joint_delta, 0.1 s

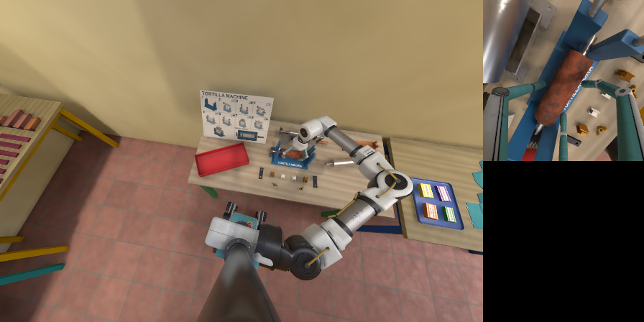R joints 107 43 -115 91 -80 75 38, 559 -178 83, 0 0 -100, -99 -11 0, 86, tips 0 -49 200, 43 25 199, -43 24 200. Torso joints 318. Base. Camera 84 8 1018, 34 11 -93, 28 -96 -1

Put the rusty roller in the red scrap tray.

R488498497499492488501499t500501500i499500500m500500500 B500500500
